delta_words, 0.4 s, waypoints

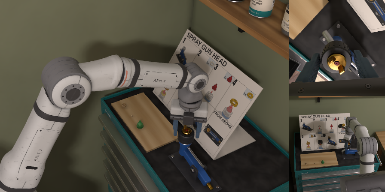R 146 849 823, 1 100 0, 99 -1 -14, 60. Camera 980, 1 65 76, 100 -1 0

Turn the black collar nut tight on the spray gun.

R right 1 ccw 40
